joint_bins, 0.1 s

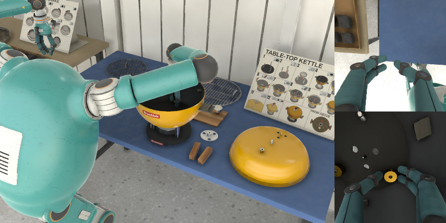R joints 117 82 -95 113 -81 74 -167, 475 -263 122, 2 0 -100, 75 66 2, 32, tips 0 -25 146, 12 25 147, -12 24 147. L joints 96 111 -53 123 -66 95 -48, 370 368 251, 0 -1 -100, 2 -100 1, 14, tips 0 16 145, 12 -15 146, -12 -15 146. Torso joints 403. Base. Camera -687 -912 987, 71 42 -57, 51 -86 -1

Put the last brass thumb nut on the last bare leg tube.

128 128 128 128 128 128 129 46 128 130 128 128 126 128 128 126 128 128 128 128 128 128 128 128 29 128 128 128 128 128 128 128 128 128 128 128 128 128
